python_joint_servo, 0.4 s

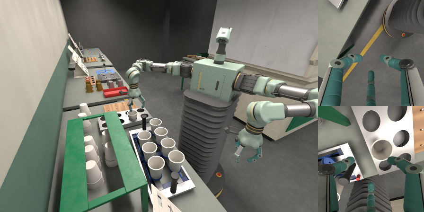R joints 84 73 -83 115 -128 112 -11, 403 -396 175, 0 0 -100, -96 -28 0, 87, tips 0 -52 146, 45 26 146, -45 26 147. L joints 115 64 -118 124 -113 95 -108, 391 320 193, 0 0 -100, -72 -69 0, 48, tips 0 32 146, 27 -16 147, -28 -16 147. Torso joints 389. Base. Camera 992 335 708, -66 -57 -49, -66 75 2
right.servo_j([1.465, 1.282, -1.441, 2.009, -2.226, 1.963, -0.198])
right.gripper.move(0.087)
right.move_thumb(0.000, -0.052, 0.146)
right.move_index(0.045, 0.026, 0.146)
right.move_middle(-0.045, 0.026, 0.147)
left.servo_j([2.010, 1.121, -2.066, 2.172, -1.973, 1.655, -1.876])
left.gripper.move(0.048)
left.move_thumb(0.000, 0.032, 0.146)
left.move_index(0.027, -0.016, 0.147)
left.move_middle(-0.028, -0.016, 0.147)
torso.move(0.389)
base.move(0.000, 0.000, 0.000)

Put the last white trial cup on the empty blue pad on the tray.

right.servo_j([1.368, 1.350, -1.461, 1.919, -2.215, 1.815, -0.280])
right.gripper.move(0.088)
left.servo_j([2.009, 1.120, -2.067, 2.170, -1.973, 1.655, -1.877])
left.move_index(0.027, -0.017, 0.147)
